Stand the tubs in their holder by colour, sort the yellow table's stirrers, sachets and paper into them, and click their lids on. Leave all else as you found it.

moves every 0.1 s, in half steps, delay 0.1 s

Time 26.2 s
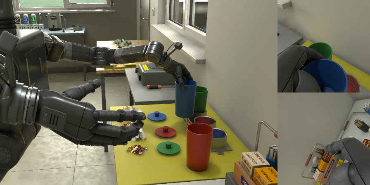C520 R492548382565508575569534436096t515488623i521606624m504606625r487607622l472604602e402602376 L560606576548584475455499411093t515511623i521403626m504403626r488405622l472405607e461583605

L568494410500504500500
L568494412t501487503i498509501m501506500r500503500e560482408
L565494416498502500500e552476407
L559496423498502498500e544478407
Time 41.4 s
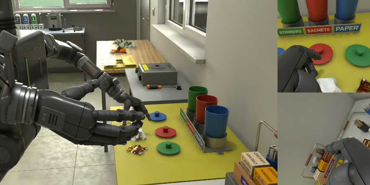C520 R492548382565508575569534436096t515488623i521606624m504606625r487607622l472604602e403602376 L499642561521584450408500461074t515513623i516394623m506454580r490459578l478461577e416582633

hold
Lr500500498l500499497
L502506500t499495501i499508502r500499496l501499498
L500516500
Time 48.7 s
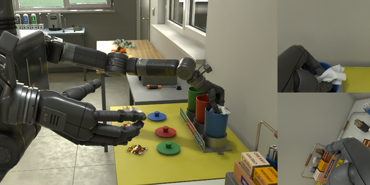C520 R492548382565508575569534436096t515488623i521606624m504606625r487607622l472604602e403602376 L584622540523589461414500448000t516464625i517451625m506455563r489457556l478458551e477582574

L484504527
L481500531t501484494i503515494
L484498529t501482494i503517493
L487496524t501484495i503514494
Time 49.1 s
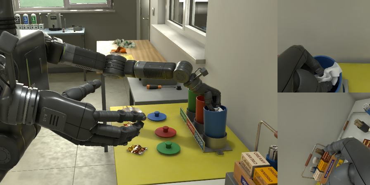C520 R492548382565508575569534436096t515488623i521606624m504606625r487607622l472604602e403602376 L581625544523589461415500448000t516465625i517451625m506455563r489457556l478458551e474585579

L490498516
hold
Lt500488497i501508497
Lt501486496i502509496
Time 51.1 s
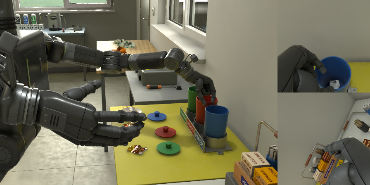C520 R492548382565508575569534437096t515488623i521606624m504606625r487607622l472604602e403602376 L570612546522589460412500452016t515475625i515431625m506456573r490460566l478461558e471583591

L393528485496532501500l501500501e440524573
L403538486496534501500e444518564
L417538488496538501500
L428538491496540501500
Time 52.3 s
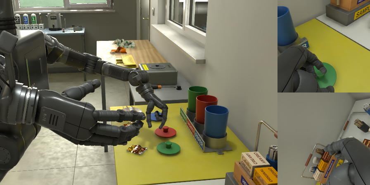C520 R492548382565508575569534436096t515488623i521606624m504606625r487607622l472604602e403602376 L516637537483585450405499530016t515475625i515431625m506456574r490460566l479461560e441592618

L425550488496528499500
L439540491498516502500e478504510
L456528495498508502500e484500507
L474516497
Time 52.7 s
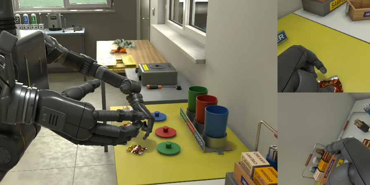C520 R492548382565508575569534436096t515488623i521606624m504606625r487607622l472604602e403602376 L501647535475584452411499545016t515475625i515431625m506456574r490460566l479461560e435595620

hold
hold
hold
L502514500t500502499i500498500
L502528500502502500500t500508499i500492500
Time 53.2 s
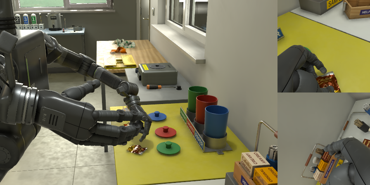C520 R492548382565508575569534436096t515488623i521606624m504606625r487607622l472604602e403602376 L499648534475584452411500546016t515475625i515431625m506456574r490460566l479461560e434595621

L502542500t500513500i500487500
L502544500t500517500i500484500m500501500
L502540500t500518500i500483500
L500528500t500517500i500484500
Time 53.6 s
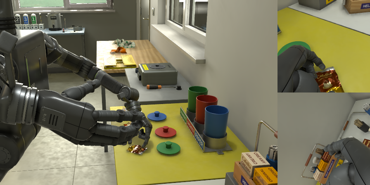C520 R492548382565508575569534436096t515488623i521606624m504606625r487607622l472604602e403602376 L500656534474584453412499547035t515487624i515418625m506456574r490460566l479461560e434598619

L502512502
L502504502
hold
Li499499500
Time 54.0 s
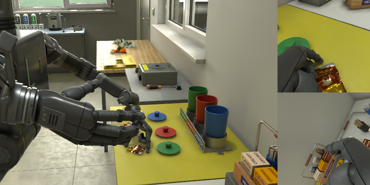C520 R492548382565508575569534436096t515488623i521606624m504606625r487607622l472604602e403602376 L500660534474584453412499547060t516504625i516403626m506457574r490460566l479461560e434600618

hold
Lt499495500i499506500
Lt499489500i499511500
Lt500488500i500512500
Lt499489500i500512500
Lt499489500i500512500
Lt499489500i500512500
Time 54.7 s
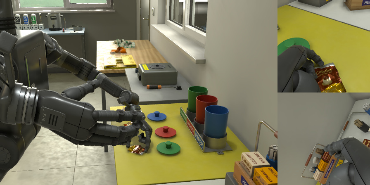C520 R492548382565508575569534436096t515488623i521606624m504606625r487607622l472604602e403602376 L500659534475584453412500547044t516494625i515413625m506457574r490460566l479461560e434600618

Lt499490500i500512500
Lt499491500i500512500
Lt498491500i499512500
Lt499491500i500512500
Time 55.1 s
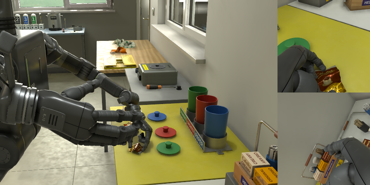C520 R492548382565508575569534436096t515488623i521606624m504606625r487607622l472604602e403602376 L500659534475584453412500547026t516483625i516426626m506457574r490460566l479461560e434600618

Lt499489500i500513500
Lt499488499i500507499
Li500505499
Lt499493498i501510497m500500499r500500499l500500499
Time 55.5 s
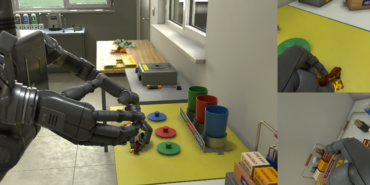C520 R492548382565508575569534436096t515488623i521606624m504606625r487607622l472604602e403602376 L500659534475584452412500547008t516471625i516440626m506457574r490460566l479461560e434600618

Lt500488496i503516495m500500497r500500497l500500497
Lt500484494i503519493
Lt500486495m500500497r500500497l501500497
Li502513494m500500497r500500497
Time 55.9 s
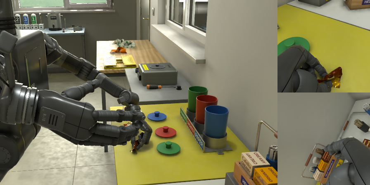C520 R492548382565508575569534436096t515488623i521606624m504606625r487607622l472604602e403602376 L500660534474584453412499547000t517464623i517450623m507457571r490460564l479461557e434600618

Lt500485495i502514494m500500497r500500497l501499498
L500502502m500500497r500500497l500500498
Lm500500497r500500497l500500498
Lt499487496i494510496m500500497l500500498
Lt500490496i493506497m500500497r500499497l500499498
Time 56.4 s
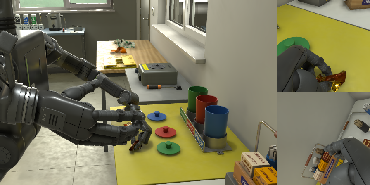C520 R492548382565508575569534436096t515488623i521606624m504606625r487607622l472604602e403602376 L500660534474584453412499547000t517462623i526453623m507457567r490460560l479461554e434600618

Lt501491497i495508497
L501502504t503490497i500511496m500499498l500499499
L501498504r499499499l500499499
L502492502t503489497i501512495m500499499
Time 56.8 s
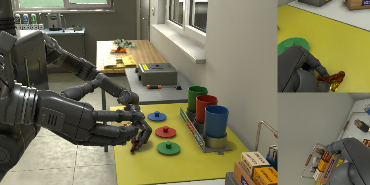C520 R492548382565508575569534436096t515488623i521606624m504606625r487607622l472604602e403602376 L500659534474584453412499547000t513462623i518450625m507456564r490459557l479460552e434600618

L502484502r500498499l500499499
L502468502t503491497i500509496
L500452502t503495499i500505498
L500442500t503496499m500500501r500500501l500500501
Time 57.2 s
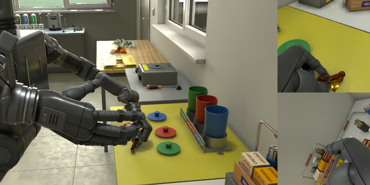C520 R492548382565508575569534436096t515488623i521606624m504606625r487607622l472604602e403602376 L500656534474584453412499547000t513463623i518450625m507455563r490457556l478458551e434598619

L500440500
L502452502i500505498m500500502l501501502
L500466502500500500500
L500480500r500500501
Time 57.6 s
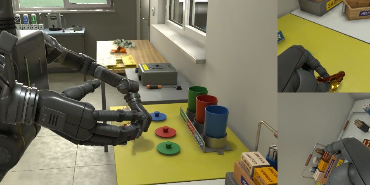C520 R492548382565508575569534436096t515488623i521606624m504606625r487607622l472604602e403602376 L500645534475584453412499547000t512463623i518450625m507455564r490457557l478459552e434594621

hold
hold
hold
L512492509
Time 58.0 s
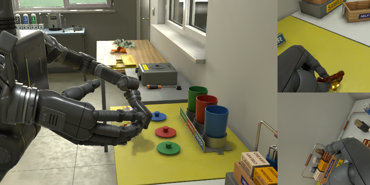C520 R492548382565508575569534436096t515488623i521606624m504606625r487607622l472604602e403602376 L500642534475585453412499547000t512463623i517450625m507455565r490457558l479459553e434593622

L527484516500496500500
L550470527500488500500
L568458537502480500500e520478500
L575452540502472498500
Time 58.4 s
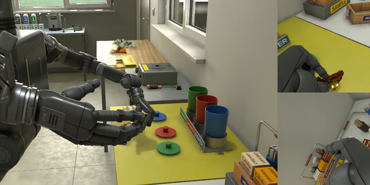C520 R492548382565508575569534436096t515488623i521606624m504606625r487607622l472604602e403602376 L505639537476585452410499543000t512463623i517450625m507455565r490457558l479459553e436592622

L575452542504464499500
L571454542504460501500
L571452540502460500500
L572452538502460498500
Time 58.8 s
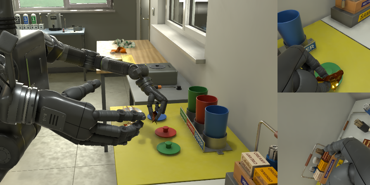C520 R492548382565508575569534436096t515488623i521606624m504606625r487607622l472604602e403602376 L521629545488586450402498521000t513463623i517450625m507455565r490457558l479459553e440587621

L573452540504460499500
L572454538504460501500t503495499
L571454540504460501500
L570456537504460499500
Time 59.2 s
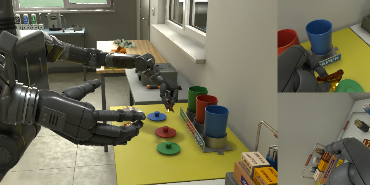C520 R492548382565508575569534436096t515488623i521606624m504606625r487607622l472604602e403602376 L536620553502587450400498493000t513463624i517450625m507455565r490457558l479459553e445585619

L566458536504460499500t503493498i501507498m500500499r499500499
L561462531504460499500t503494498i501506498
L557466528504462501500t503494499
L553468528504462501500t503492498i501507497l500499499e539484469
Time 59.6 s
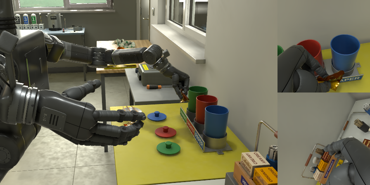C520 R492548382565508575569534436096t515488623i521606624m504606625r487607622l472604602e403602376 L551611560516588455406499465000t513464624i517450625m507455564r490458558l479459553e453583614

L553472528504462499500t503494498i501506498e537482469
L564472534502468498500t503492498i501507498
L575476540502476500500t503494498i501506498
L577496543502482500500
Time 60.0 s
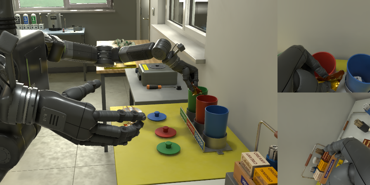C520 R492548382565508575569534436096t515488623i521606624m504606625r487607622l472604602e403602376 L563605567526589462419500442000t513464624i517450625m507455564r490458557l478458552e461580607

L568524537502486498500t503489498i502509497
L548546526t503486497i502509496r500500499
L525558516t503485496i502511495m500500499
L507564508t503485495i502514494r500499499l500500499
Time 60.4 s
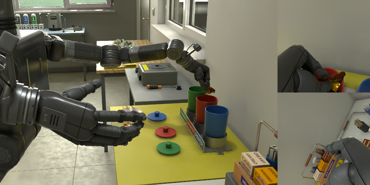C520 R492548382565508575569534436096t515488623i521606624m504606625r487607622l472604602e403602376 L578609574530589466425500434000t514463624i518450625m507455564r490458557l478458552e469578597

L499564504t502487496i501514495
L498550502t501492498i496508497
L498536502t502495499i493505498m500500501r500500501l501500501
L498518502i497507497r500501501
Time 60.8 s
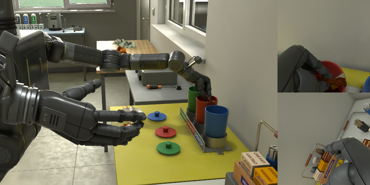C520 R492548382565508575569534436096t515488623i521606624m504606625r487607622l472604602e403602376 L579621575530589466425500434000t511460624i521451625m507455563r490457556l478458551e469583594

Lt506493499r500501501
L500498500m500500501l500501501
hold
Lt507493498
hold
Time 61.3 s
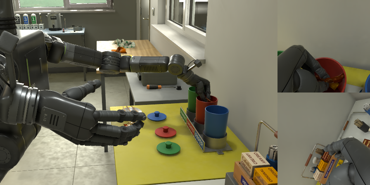C520 R492548382565508575569534436096t515488623i521606624m504606625r487607622l472604602e403602376 L579624575530589466425500434000t508461624i517450625m507455565r490458557l478459552e468585594

Ll501500500
L496496501r500500501
hold
hold
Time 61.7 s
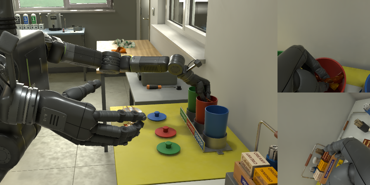C520 R492548382565508575569534436096t515488623i521606624m504606625r487607622l472604602e403602376 L579624574530589466425500434000t508462624i517451625m507455565r490458558l478459552e468585594

hold
L499496504t507494499i501505498m500500501l500500501
L499494504t507502500i500496500m500501505r500500502l501501502
L500492502t506510501i498485501m500501508r500503504l501501505e501490504
L498490502t506513501i498482501m500501508r500501504l500500504
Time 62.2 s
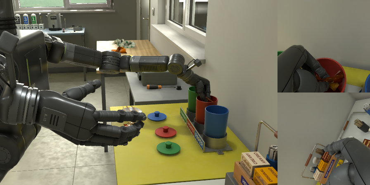C520 R492548382565508575569534436096t515488623i521606624m504606625r487607622l472604602e403602376 L579623575530589466425500434000t509462624i517450625m507456566r490458559l479460553e468584594

L498478502t502511500i498485500r500500502l500500503
L495466503t500505500r500500502l500500502
L483446505r500501503
L461438508
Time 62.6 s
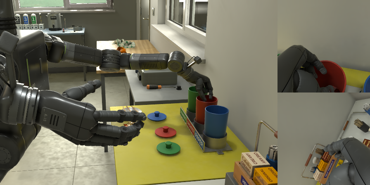C520 R492548382565508575569534436096t515488623i521606624m504606625r487607622l472604602e403602376 L578619575530589466425500434015t515475624i515432625m507457574r490459563l479460558e468582596

L429456516498502500500r500500502l500501501
L403486522498506500500
L393512524498506500500e417510585
L393526524496508499500e412506579
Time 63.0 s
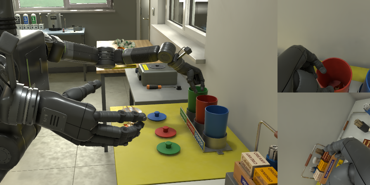C520 R492548382565508576569534437096t515488623i521606624m504606625r487607622l472604602e403602376 L566611577530589466424501435016t515475625i515431625m507457574r490460566l478461559e459582608

L395540523496510499500e407502572
L399546522496510499500
L400550520494510499500
L404552521494512499500
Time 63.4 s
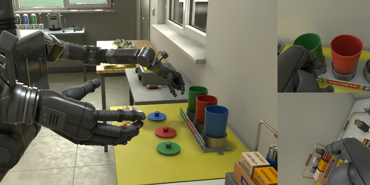C520 R492548382565508576569534437096t515488623i521606624m504606625r487607622l472604602e403602376 L544618582530588462420501439016t515475625i515431625m507457574r490460566l478461559e440582623

L404554521496512499500
L406556521496512499500
L406558519496510499500
L408558519496510499500
